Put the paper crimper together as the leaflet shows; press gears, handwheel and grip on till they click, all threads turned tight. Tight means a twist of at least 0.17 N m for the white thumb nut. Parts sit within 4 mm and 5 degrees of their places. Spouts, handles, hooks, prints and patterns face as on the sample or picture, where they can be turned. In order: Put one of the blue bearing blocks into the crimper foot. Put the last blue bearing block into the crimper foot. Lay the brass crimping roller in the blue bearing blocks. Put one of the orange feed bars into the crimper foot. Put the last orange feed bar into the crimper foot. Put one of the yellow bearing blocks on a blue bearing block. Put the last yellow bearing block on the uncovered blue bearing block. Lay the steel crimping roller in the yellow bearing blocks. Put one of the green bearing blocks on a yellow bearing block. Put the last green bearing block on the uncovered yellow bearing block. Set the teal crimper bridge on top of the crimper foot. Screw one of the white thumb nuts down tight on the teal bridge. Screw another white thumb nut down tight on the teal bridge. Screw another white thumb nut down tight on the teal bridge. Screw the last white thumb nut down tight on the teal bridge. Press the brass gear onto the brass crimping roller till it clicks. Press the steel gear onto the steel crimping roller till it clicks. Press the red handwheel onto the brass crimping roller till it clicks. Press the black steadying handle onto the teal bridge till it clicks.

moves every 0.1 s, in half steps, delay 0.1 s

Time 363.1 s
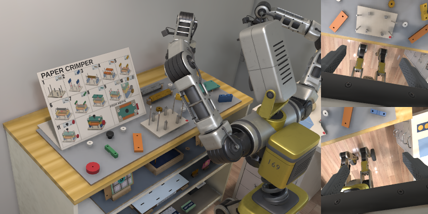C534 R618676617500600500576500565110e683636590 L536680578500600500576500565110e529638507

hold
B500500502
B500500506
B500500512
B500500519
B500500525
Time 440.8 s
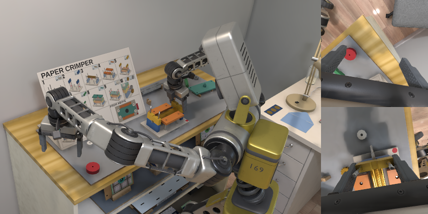C534 R544736598523595521569500428071e594670621 L437715484500600500401500512110e490662435

hold
hold
R500500500500500500510
R500500500500500500509
hold
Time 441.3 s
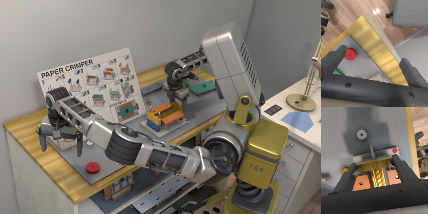C534 R544736598523595521569500428081e594670621 L437715484500600500401500512110e490662435

hold
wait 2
R500488500
R500476500
R500458500e509480495
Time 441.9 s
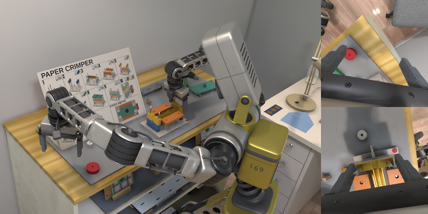C534 R544733598523595521569500428080e594669621 L437715484500600500401500512110e490662435

R499442502e509474493
R495440507499500502500e511478494
R489446517497500503464
R477464540496500505500
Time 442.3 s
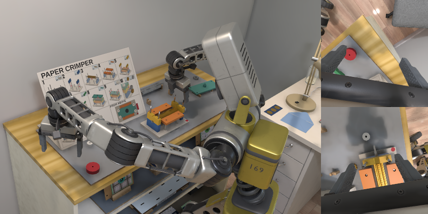C534 R543721599521596520569500428062e597664619 L437716484500600500401500512110e490662435

R463484562492500508500
R456500575492500510500
R452508577492500510500
R449520579492500510500
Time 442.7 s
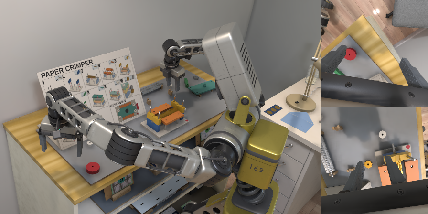C534 R534719614515598514569500427044e597667620 L437715484500600500401500512110e490662435

R449530580492500510500e478514501
R448538582493500512500e474516500
R450544583493500512500e466520499
R450546583491500511500
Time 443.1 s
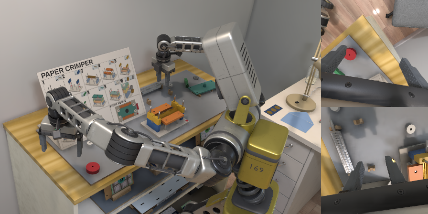C534 R523727632508599507569500427044e591671620 L437716484500600500401500512110e490662435

R449544580491500511500
R453544569493500510500
R463542558494500508500
R476534536
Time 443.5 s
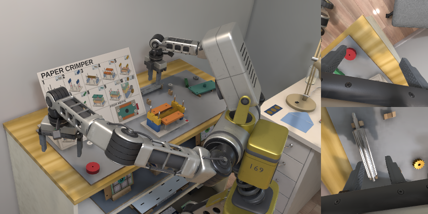C534 R514736648501600500568499427044e579678618 L437715484500600500401500512110e490662435

R487524516
R494512504
hold
R500500500
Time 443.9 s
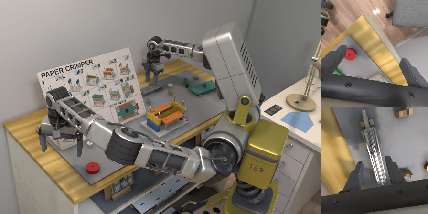C534 R512739650500600500568500427044e576680617 L437715484500600500401500512110e490662435

hold
R500502500
R501510498
R502518496499498502500
R502524496
R503528499
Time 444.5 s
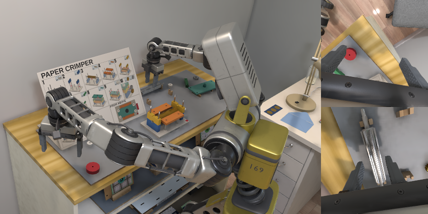C534 R512742649499600500569500428044e577681618 L437715484500600500401500512110e490662435

R500528500
R500526500
R500522500
R500516500
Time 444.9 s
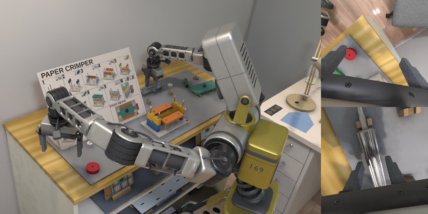C534 R512748649499600500569500428044e577684618 L437715484500600500401500512110e490662435

R500508500
hold
R500500500500500500460
R500500500500500500460
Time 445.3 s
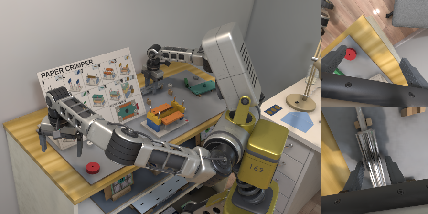C534 R512750649499600500569500428041e577684618 L437715484500600500401500512110e490662435

R500500500500500500473
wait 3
R500490500
R501478498
R501458492
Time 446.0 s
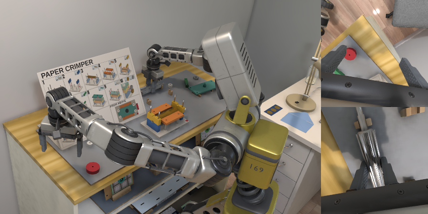C534 R513748649500600500569500428027e577684618 L437716484500600500401500512110e490662435

R504440480
R509428458
R516426442499500502500
R518430432
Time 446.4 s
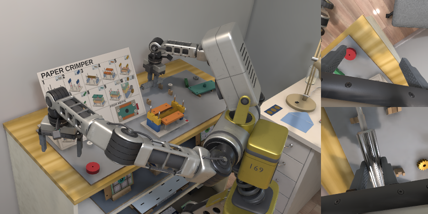C534 R515733639499600500569501428027e584677620 L437715484500600500401500512110e490662435

R520434426e540464504
R521442420e534468501
R522452416e528476501
R524466412e526482500
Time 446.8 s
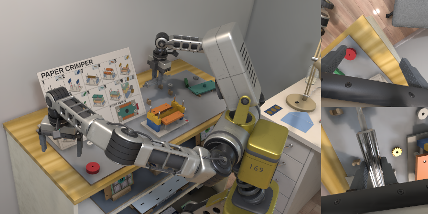C534 R519723624499600500569501428027e592671621 L437716484500600500401500512110e490662435

R525474409
R527480405498500499500
R525484404
R525488404
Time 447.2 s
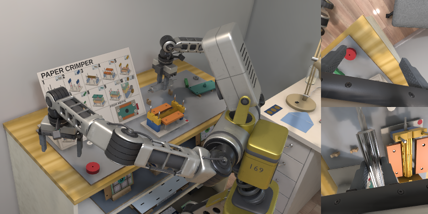C534 R526719602499600500569501428027e596668620 L437715484500600500401500512110e490662435

R524492406
R522502416
R517514433e491490496
R511526459e492498499
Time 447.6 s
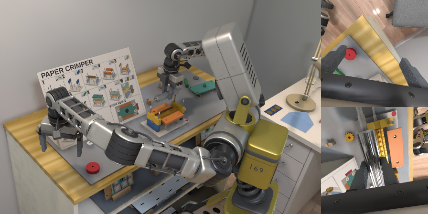C534 R530721586499600500569501428027e595666620 L437715484500600500401500512110e490662435

R506534481e493508501
R502532494e497512503
R500520500e497506501
R500508500
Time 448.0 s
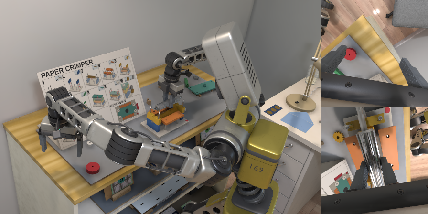C534 R530727584499600500569500428027e594668620 L437715484500600500401500512110e490662435

hold
R500496500
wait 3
R500502500
R500510500
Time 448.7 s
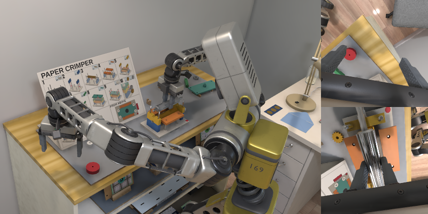C534 R530728584499600499569500428027e594668620 L437716484500600500401500512110e490662435

R502518501
R502520501
R501518498
R501514498
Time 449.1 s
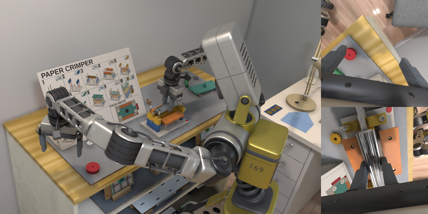C534 R531732585499600499569500428027e593670621 L437715484500600500401500512110e490662435

R500510500
R500506500
R500502500
hold
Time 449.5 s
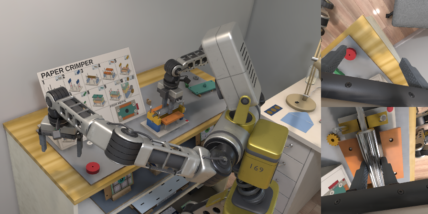C534 R531735584499600499569500428027e593671621 L437715484500600500401500512110e490662435

hold
R500500500500500500510
R500500500500500500509
hold
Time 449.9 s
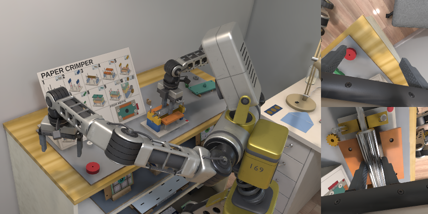C534 R531735585499600500569500428036e593671621 L437715484500600500401500512110e490662435

hold
hold
hold
R500490500
R498478499
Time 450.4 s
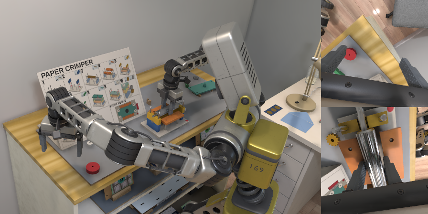C534 R531734585499600500569500428036e593671621 L437716484500600500401500512110e490662435

R495462496
R489452489
R472448473
R457454458500502500540e447462471
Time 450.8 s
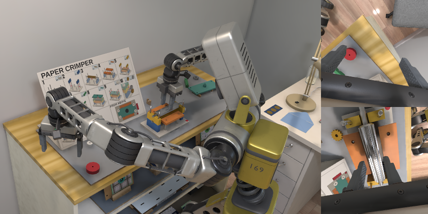C534 R526723580499600499569500428042e590667619 L437715484500600500401500512110e490662435

R445466446500502500540
R439480439500500500531
R436496436500500500500
R434510435
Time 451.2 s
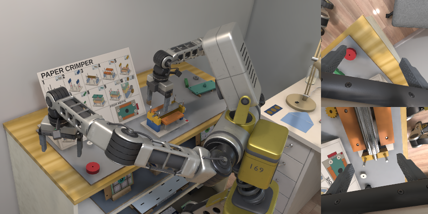C534 R513720567500600500568500427088e574661610 L437715484500600500401500512110e490662435

R432520434500502500500
R433528433
R433532433e428510439
R433532433e432512434
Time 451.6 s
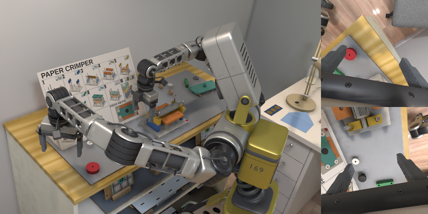C534 R498726552500600500568500426088e557663598 L437715484500600500401500512110e490662435

R432532434499502502500
R430532434
R430532434
R434532435502500501500
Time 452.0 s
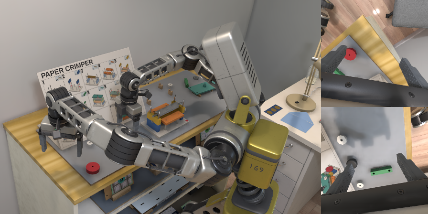C534 R485732539500600499567500426088e543669581 L437716484500600500401500512110e490662435

R443532444
R454532455
R471528475
R487520490
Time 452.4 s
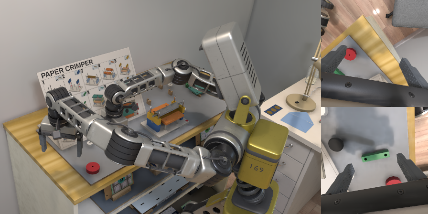C534 R475739529500600500567500426088e536676567 L437716484500600500401500512110e490662435

hold
R497502501
R499500502500502500500
hold
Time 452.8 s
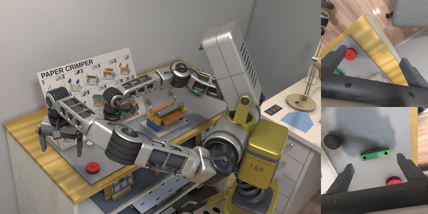C534 R474740529500600500566500425088e536677566 L437715484500600500401500512110e490662435

hold
R500510500
R503520499
R504530500
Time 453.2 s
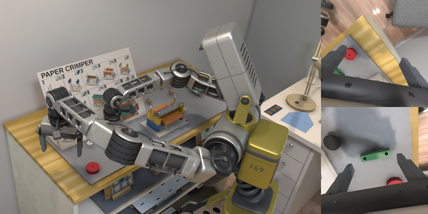C534 R475743529500600500566500425088e536678566 L437715484500600500401500512110e490662435

R504534500500498500500
R503534499
R502528501
R500520500
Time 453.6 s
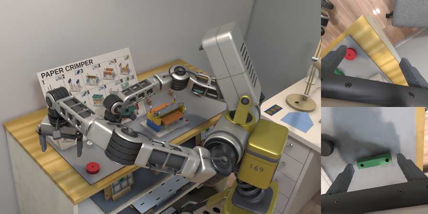C534 R475750529500600500567500426088e535681567 L437715484500600500401500512110e490662435

R500514500
hold
hold
R500500500500500500460
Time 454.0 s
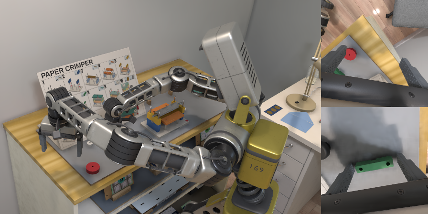C534 R475751529500600500567500426088e535682567 L437715484500600500401500512110e490662435

R500500500500500500460
R500500500500500500460
R500500500500500500490
R500500500500500500490
R500500500500500500490
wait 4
R500490500
R503476503
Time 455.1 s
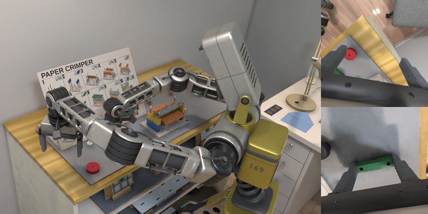C534 R475751529500600500567500426071e535682567 L437715484500600500401500512110e490662435

R515460515
R529448530
R547446548
R560448562e546448580
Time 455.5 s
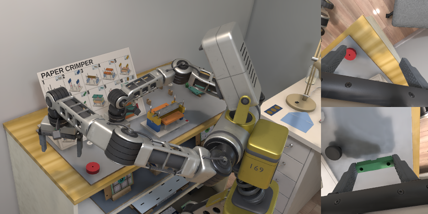C534 R481741535499600500567501426071e540674577 L437716484500600500401500512110e490662435

R567450567498498499500
R569450568
R566450569
R566450569501498498500
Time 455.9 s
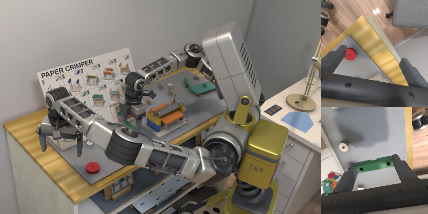C534 R496730550499600499568500426071e553665594 L437715484500600500401500512110e490662435

R568452570
R569452568
R564454564e576480547
R556460558e569484538
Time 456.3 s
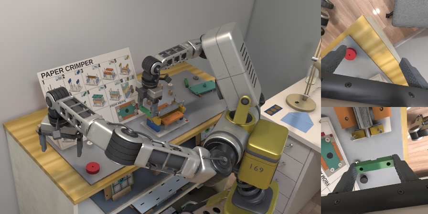C534 R512718566499600500568501427071e570660607 L437715484500600500401500512110e490662435

R540476543501498498500
R522490525
R509496510
hold
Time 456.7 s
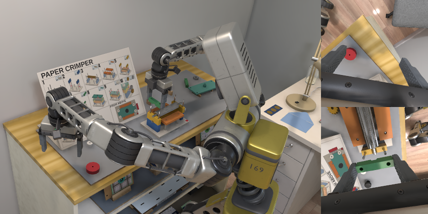C534 R517716571500600500569500428071e577659611 L437715484500600500401500512110e490662435

hold
hold
R500510500
R502522501
R501526503
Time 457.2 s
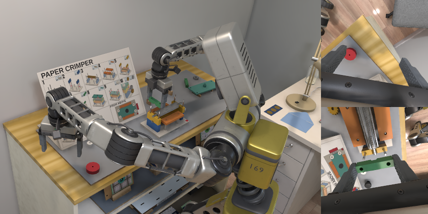C534 R517717571500600500569500428071e577660611 L437715484500600500401500512110e490662435

R501526503
R500526500
R500524500
R500520500
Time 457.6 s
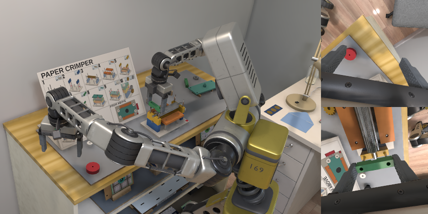C534 R517723571500600500569500428071e576663612 L437715484500600500401500512110e490662435

R500518500
hold
hold
hold
